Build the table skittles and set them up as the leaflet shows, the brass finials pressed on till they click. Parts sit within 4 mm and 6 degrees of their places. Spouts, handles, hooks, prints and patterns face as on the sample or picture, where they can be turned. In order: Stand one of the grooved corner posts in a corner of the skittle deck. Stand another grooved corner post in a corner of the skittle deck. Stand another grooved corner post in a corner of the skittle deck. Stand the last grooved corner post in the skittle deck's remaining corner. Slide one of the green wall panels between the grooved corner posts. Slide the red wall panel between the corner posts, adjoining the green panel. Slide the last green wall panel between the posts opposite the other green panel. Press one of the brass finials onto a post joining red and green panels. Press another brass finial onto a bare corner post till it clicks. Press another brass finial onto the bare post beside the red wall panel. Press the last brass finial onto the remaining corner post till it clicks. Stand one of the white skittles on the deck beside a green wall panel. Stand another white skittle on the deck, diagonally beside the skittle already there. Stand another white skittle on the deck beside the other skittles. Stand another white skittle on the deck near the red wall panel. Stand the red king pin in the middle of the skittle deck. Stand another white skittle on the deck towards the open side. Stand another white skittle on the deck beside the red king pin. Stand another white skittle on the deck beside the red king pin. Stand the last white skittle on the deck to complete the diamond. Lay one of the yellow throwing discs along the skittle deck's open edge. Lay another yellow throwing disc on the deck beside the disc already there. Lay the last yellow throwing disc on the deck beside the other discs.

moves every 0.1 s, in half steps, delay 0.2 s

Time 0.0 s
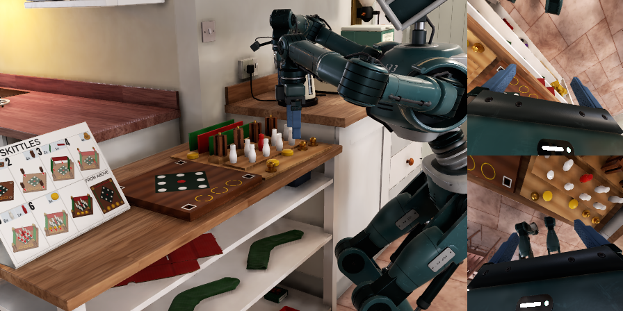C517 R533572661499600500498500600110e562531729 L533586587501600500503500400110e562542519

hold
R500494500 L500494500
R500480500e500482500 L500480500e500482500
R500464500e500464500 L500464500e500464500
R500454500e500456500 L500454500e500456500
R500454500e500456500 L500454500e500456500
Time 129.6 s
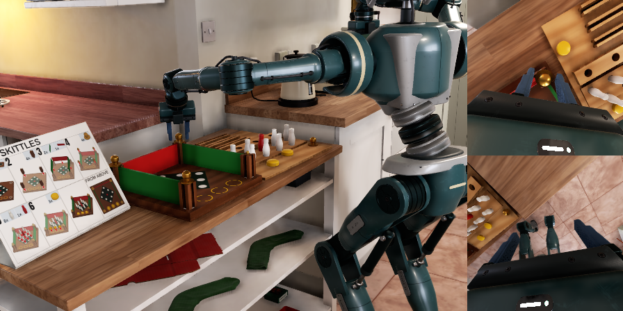C517 R612559745500600501588500548110e686518749 L447611671494593537599500516043e498549593

L501468498
L503460499
L511468504498498499500
L526482511497496498500
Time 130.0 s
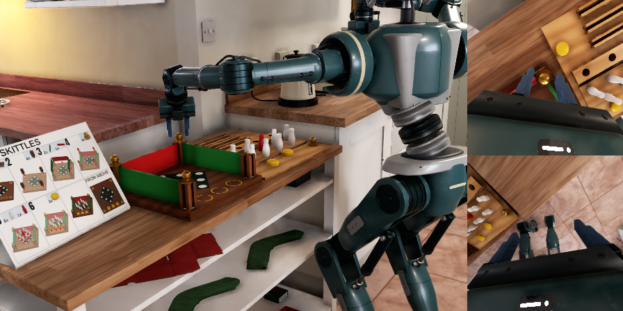C517 R612559745500600501588500548110e686518749 L448605671494593537599500516043e498548592

L550490521494494499500
L572492527489492498500
L587494533488490497500
L593496539488490497500
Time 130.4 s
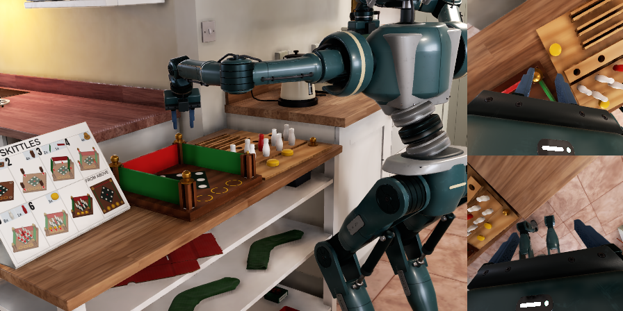C517 R612559745500600501588500548110e686518749 L454601673494594534598500519043e498548592

L594498537488490497500
L594500537489488496500
Re500500500 L596500538489488496500e485508545
L596500538489490496500
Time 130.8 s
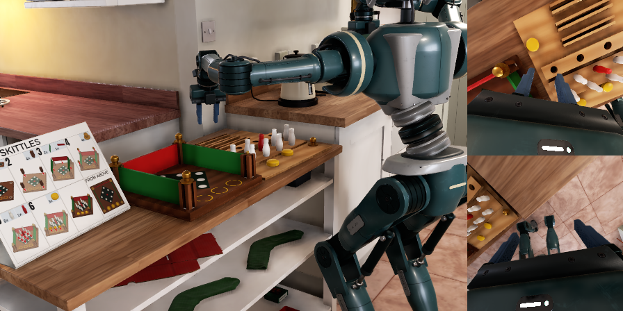C517 R612559745500600501588500547110e686518749 L476600683493597523596500528043e496550597

L596500538489490496500
L597504537487488495500
L596502538490488494500
L596500538490488494500
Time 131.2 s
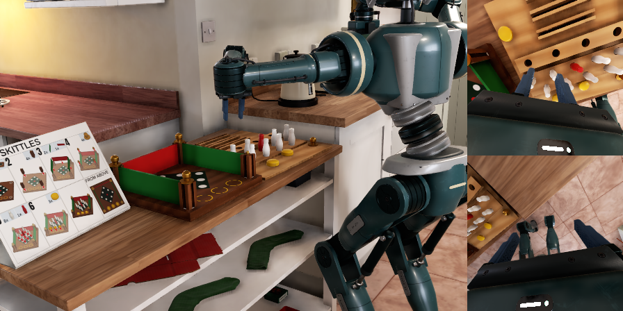C517 R612559745500600501588500548110e686518749 L498600691494599514593500536043e492552611

L596502538489490496500
L596504538489490496500e504508598
L596508538490488494500e509504594
L596512538491488492500e518512595
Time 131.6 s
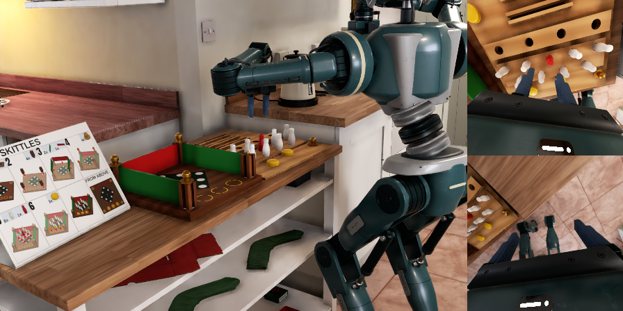C517 R612559744500600501588500548110e686518749 L516601699496600506591500542043e491555626

L594520537488488493500
L592526536488490493500
L591534535491490492500
L587542533491488492500
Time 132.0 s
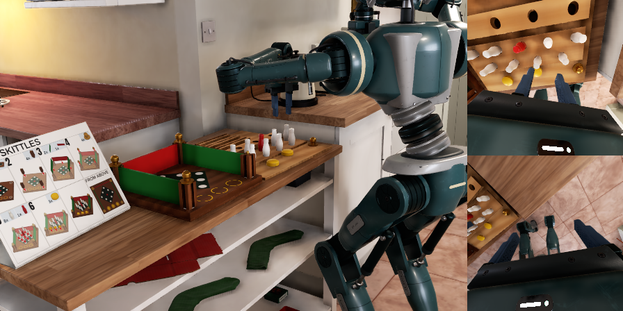C517 R612559745500600501588500548110e686517749 L537603708501600498586500550043e494558648

L579548531491490492500
L570550528492492493500
L547540519497494498500
L526528511
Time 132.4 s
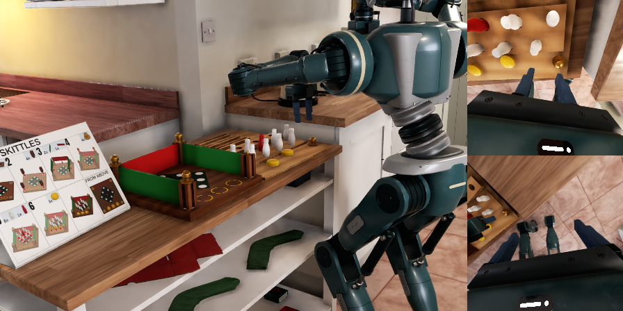C517 R612559745500600501588500548110e686517749 L556612715507599490582500557043e503564665

L510512506501500498500
L503504502
L500500500
hold
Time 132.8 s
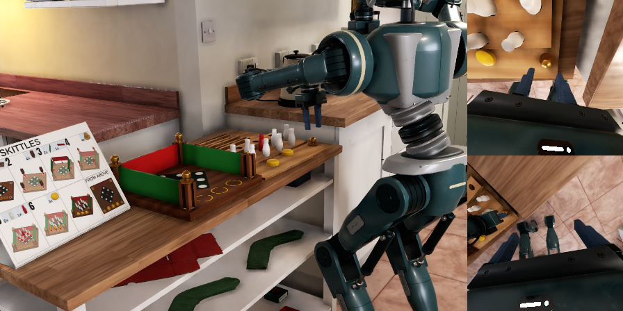C517 R612559745500600501588500548110e686517749 L564619718508599488581500559043e508568670

hold
L500522500
L501544498
L501552498
L500548500
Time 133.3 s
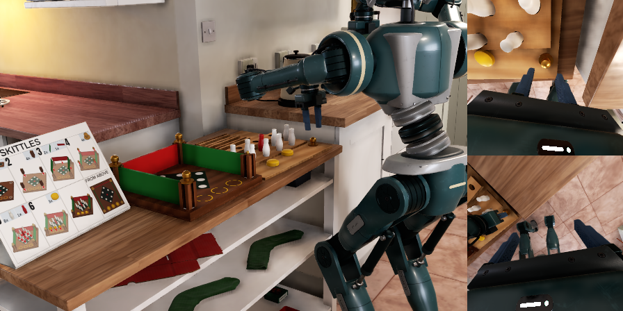C517 R612559745500600501588500548110e686517749 L564622718509599488581500559043e508570669

L502538501
L502526501
L499512502
hold
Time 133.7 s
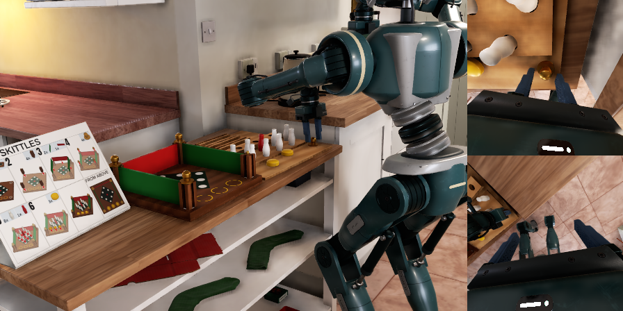C517 R612559745500600501588500547110e686517749 L564631718509599488581500559043e509574669

L500500500
hold
hold
L500500500500500500469
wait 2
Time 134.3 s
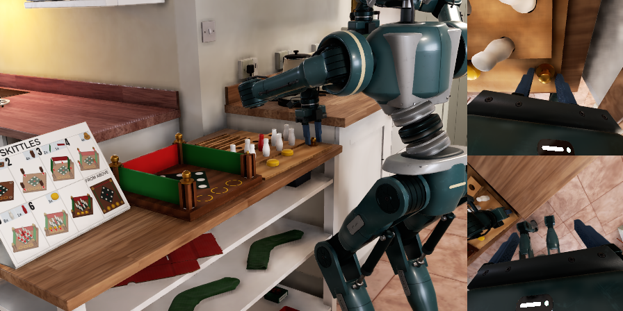C517 R612559745500600501588500547110e686517749 L564633718509599488581500559043e509574669

hold
hold
hold
L500492500
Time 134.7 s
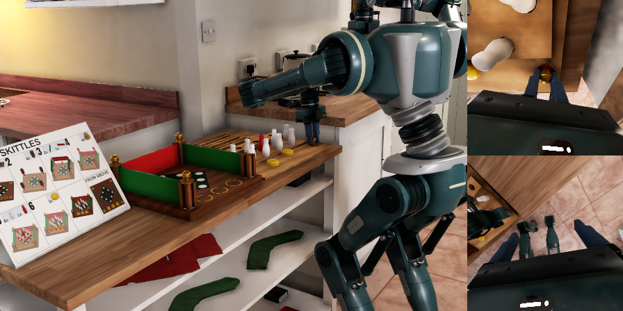C517 R612559745500600501588500548110e686517749 L564633718509599488581500559022e509574669

L500480500
L498470496500498500500
L494468494500496500500
L485460486500494500500
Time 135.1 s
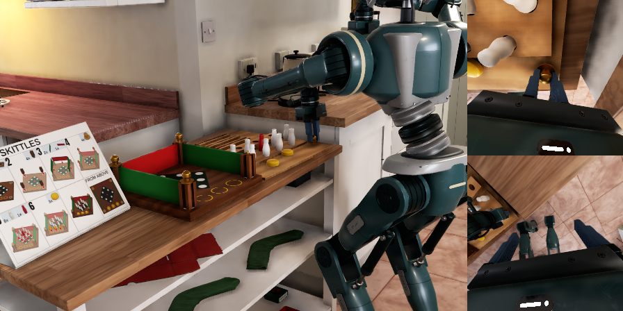C517 R612559745500600501588500548110e686517749 L564629718509599489580500559022e509573669

L476442474500490500500
L466428463500488500500
L457424456497486501500
L452428448497486501500
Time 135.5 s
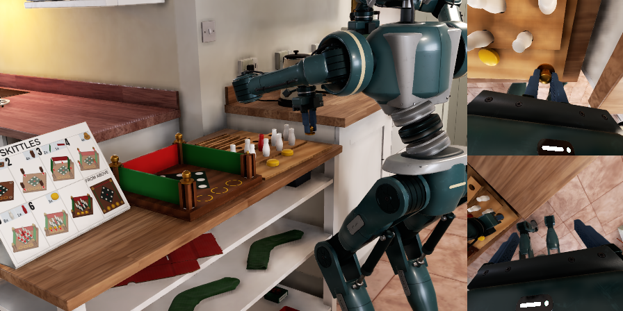C517 R612559745500600501588500548110e686517749 L560619714509599490577500564022e505569665

L449434441500486500500
L446446435500484500500
L443458428498484499500
L441470423498486499500
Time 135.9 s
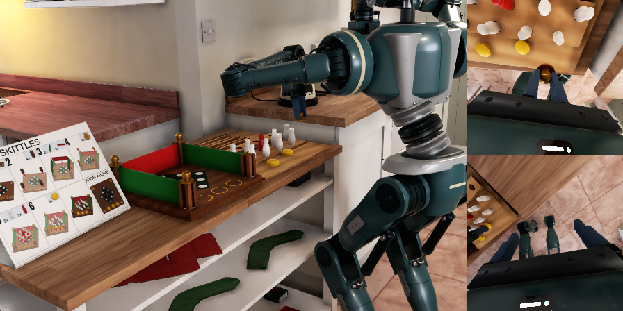C517 R612559745500600501588500548110e686517749 L547602700510599491568500573022e495560648

L439482419499486502500
L441492416499486502500
L443498415498486499500
L447500413498486499500
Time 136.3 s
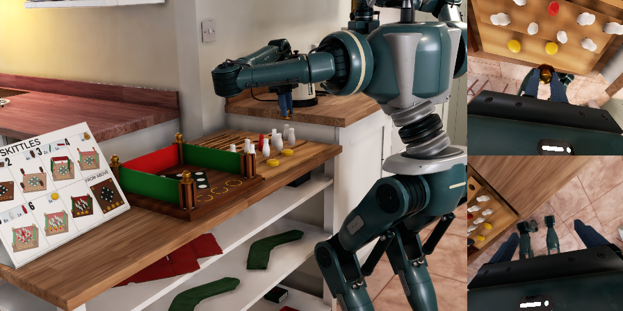C517 R612559745500600501588500548110e686517749 L534598682511599492559500581022e491555623

L450500412500486500500
L450500412499484502500
L451500410499484502500
L455502408500486500500e567464384
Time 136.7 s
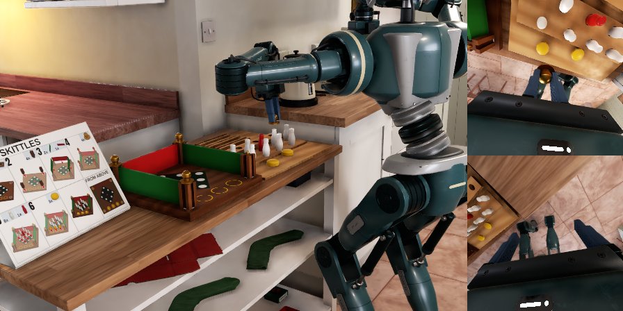C517 R612559745500600501588500548110e686517749 L525598665512599493551500586022e494550601

L459504405498486499500
L461506409498486499500
L466508412499486502500
L475510429499488502500
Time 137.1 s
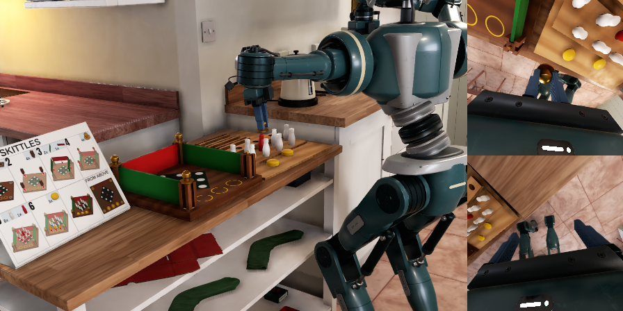C517 R612559744500600501588500547110e686517749 L514599642514599494540500592022e514540570

L483514455
L490512478
L495504492
hold
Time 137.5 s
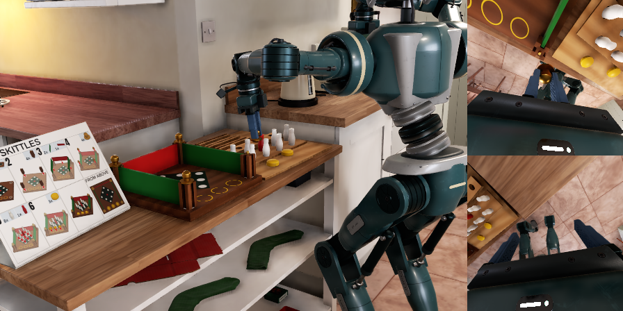C517 R612559745500600501588500547110e686517749 L510601631513599495535500594022e523536563

hold
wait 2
L482512494
L464522490
L467528492
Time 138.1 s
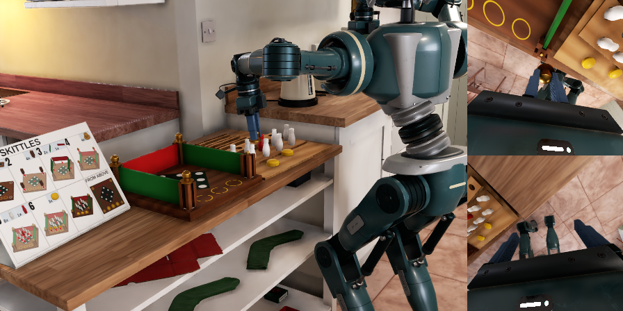C517 R612559745500600501588500548110e686517749 L510601631513599494535501594022e524536562

L483530497
L496528500e496508500
L500522500
L500512500
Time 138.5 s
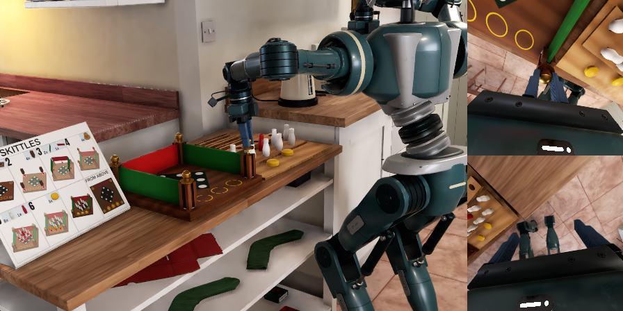C517 R612559745500600501588500548110e686517749 L504608629513599494535501594022e522537563

hold
hold
L500506500
L500514500
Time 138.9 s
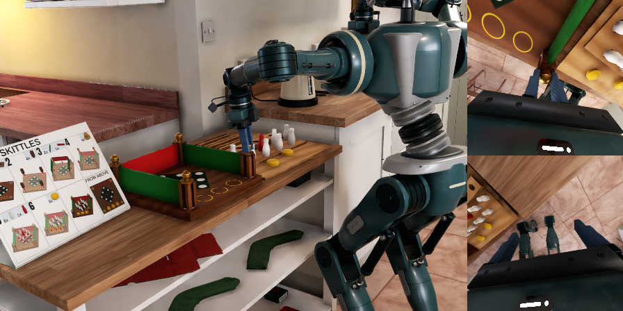C517 R612559745500600501588500548110e686517749 L504610629513599494535501594022e522537564

L500518500
L500522500
hold
hold
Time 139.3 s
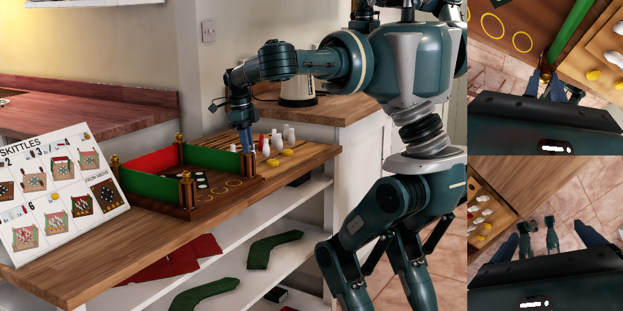C517 R613559745499600501588500548110e686517749 L504611629513599495535501594022e522537564

L498514499
L498508499
L500504500
L500500500
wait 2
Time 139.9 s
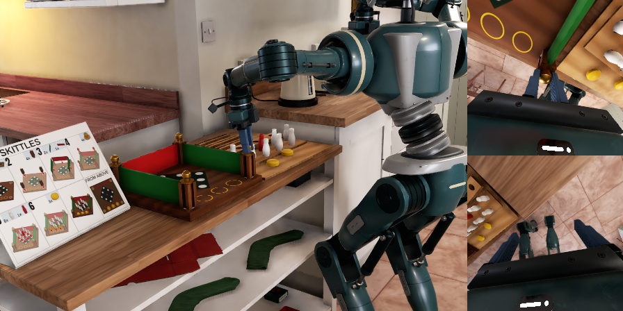C517 R612559745500600501588500547110e686517749 L504611629513599495535500594022e522537564

hold
L500500500500500500516
hold
hold
hold
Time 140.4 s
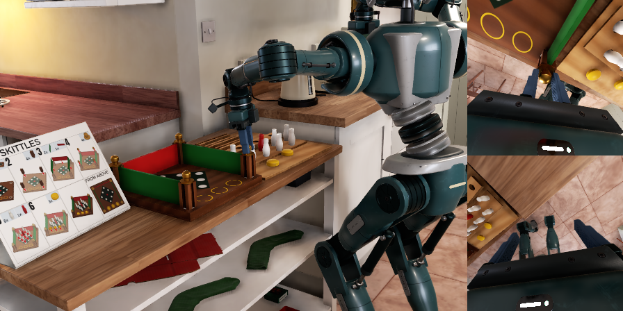C517 R612559745500600501588500548110e686517749 L504611629513599495535500594035e522537564

L500496500
L500486500
L500474500
L500462500
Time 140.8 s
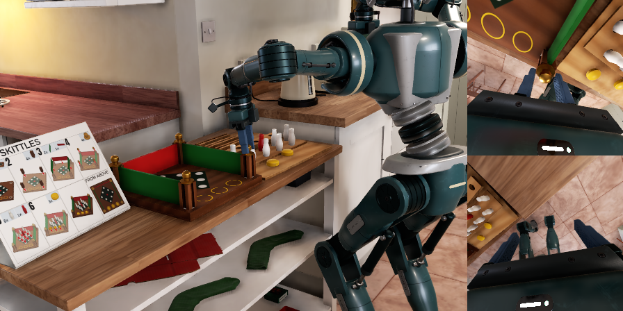C517 R612559745500600501588500548110e686517749 L504609629513599495535500594038e522536564

L497460505500502500500
L496470514502504501500
L490482536501508503500
L480490565501514505500e442522547
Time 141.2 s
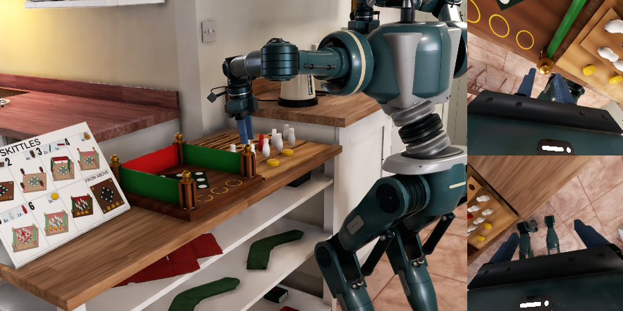C517 R612559745500600501588500548110e686517749 L504602630513599495536500593038e523536563

L474496587503518507500e428534562
L472498597505518508500
L472500602505518508500
L472502602505520508500
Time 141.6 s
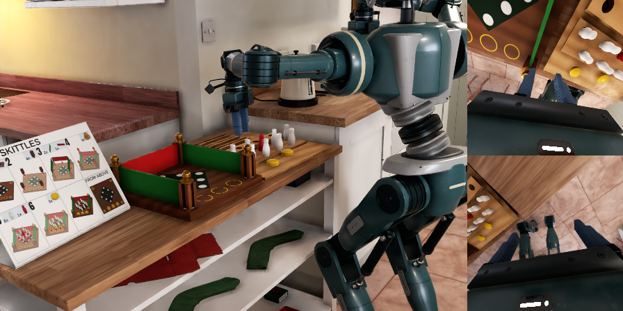C517 R612559745500600501588500548110e686517749 L498600648507600496547500588038e508542576

L472516593505520508500
L478540576505518508500
L486550550504514505500
L493542524
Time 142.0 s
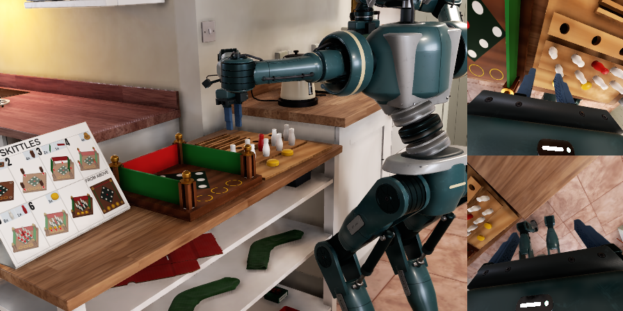C517 R612559745500600501588500548110e686517749 L493603666502600498559500581038e499547591

L497526505502502501500
L498512499
hold
hold
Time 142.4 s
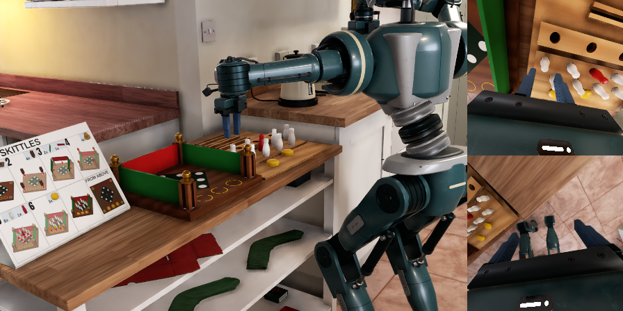C517 R612559745500600501588500548110e686517749 L491611671501600499563500578038e496550597

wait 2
L500518500
L500538500
L502542501
L500536500
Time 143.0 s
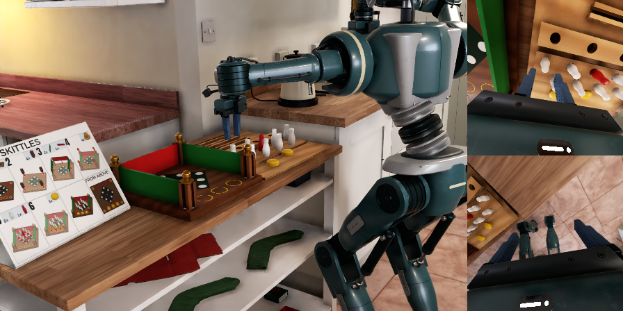C517 R612559745500600501588500547110e686517749 L491612671501600499562500578038e496550597

L500530500
L500522500
L500510500
L500502500
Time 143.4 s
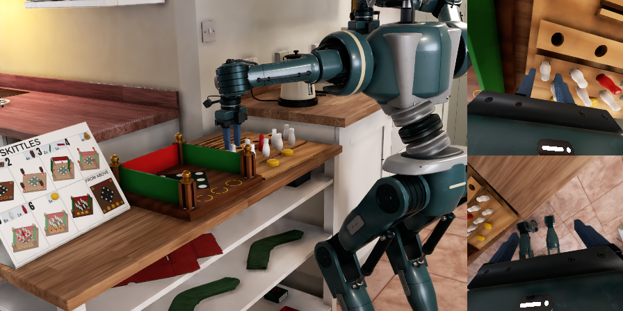C517 R612559745500600501588500547110e686517749 L491621671501600499562500578038e496551598

hold
hold
L500500500502500501474
hold
hold
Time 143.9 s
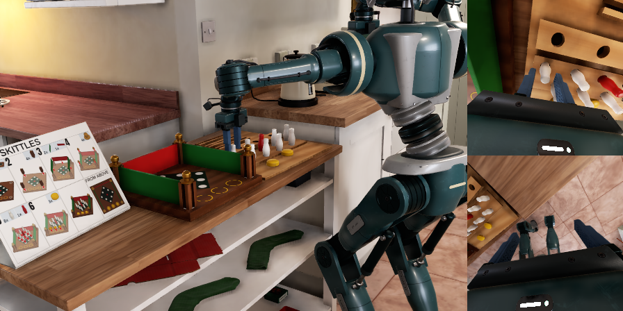C517 R612559745500600501588500548110e686517749 L491622671500600500562500578034e496551598

hold
hold
hold
L500496500500500500494
L500488500
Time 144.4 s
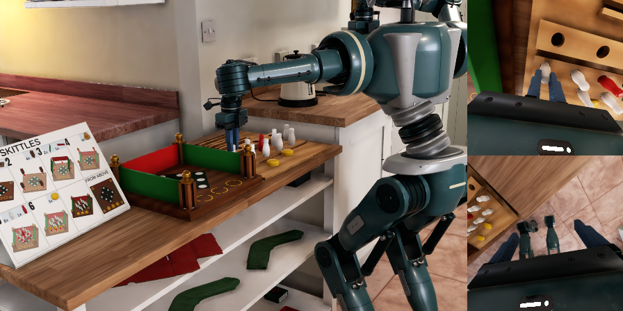C517 R612559745500600501588500548110e686517749 L491622671500600500562500578016e496551597

L500478500
L500468500
L499464497
L495468492
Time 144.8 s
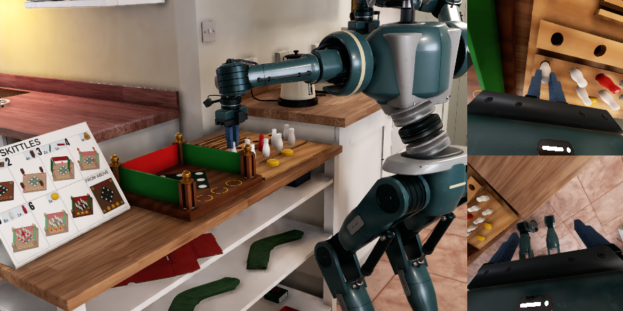C517 R612559745500600501588500548110e686517749 L491619671500600500562500578016e496551597

L485462482
L475446469498498499500
L465438453
L455440443
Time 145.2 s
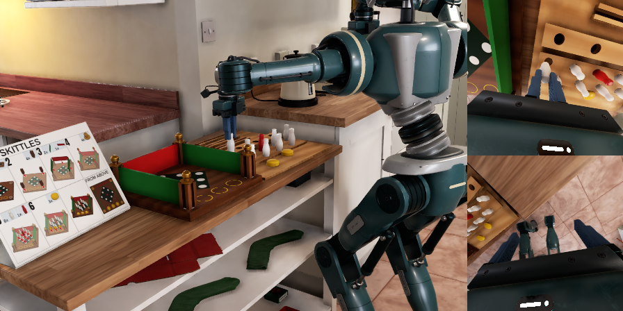C517 R612559745500600501588500548110e686517749 L488608667500600500562500578016e498548592

L447448433499498502500
L443460428e528488454
L440474425500498500500e527492458
L439484422
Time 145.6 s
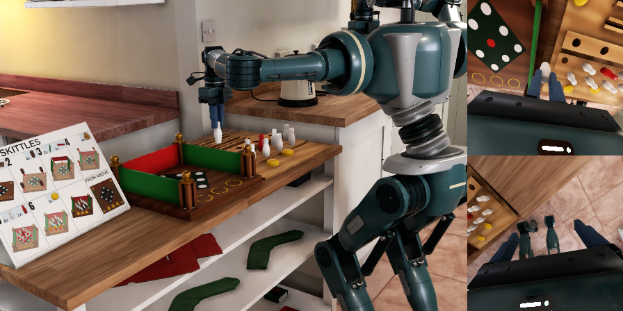C517 R612559745500600501588500547110e686518749 L477597652500600500561500579016e503544582

L438492421498498499500
L438498421
L438500421499498502500
L438504421
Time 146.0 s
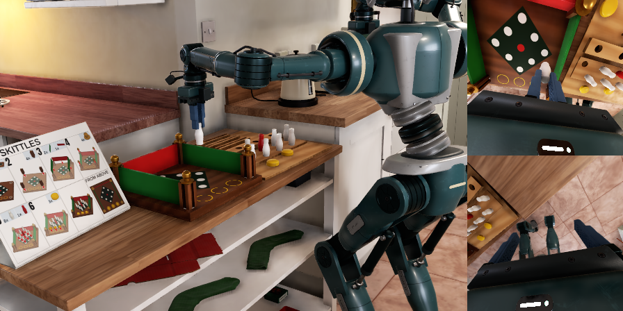C517 R612559745500600501588500548110e686517749 L464594635501600499560500580016e509542576

L437510423
L438518424500498500500e501504498
L443528428e495506504
L449538437499498502500e494506506
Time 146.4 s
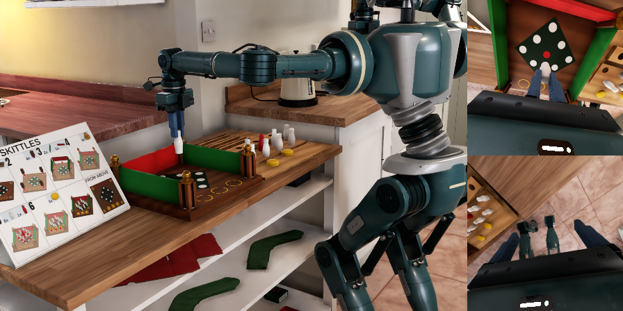C517 R612559745500600501588500547110e686518749 L450596617501600499559500581016e510541574

L462542454e493504508
L478534475e494506506
L490522489
hold
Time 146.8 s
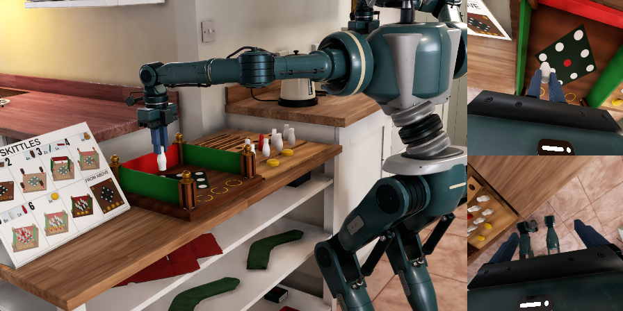C517 R612559745500600501588500548110e686518749 L442604607501600499558501581016e509542575

hold
hold
hold
hold
L500520500
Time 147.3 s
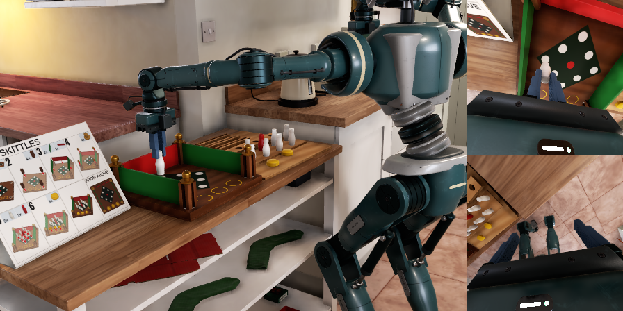C517 R612559745500600501588500547110e686518749 L441606606500600499558501581016e509542575

L499540502
L499548502
L500544500
L500532500
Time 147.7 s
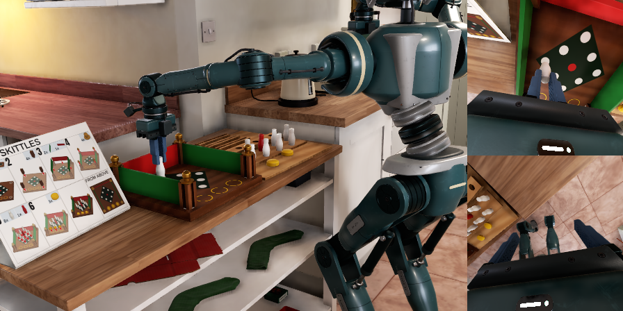C517 R612559745500600501588500548110e686518749 L441613606500600499558501581016e508543576

L502522501
L500512500
hold
hold
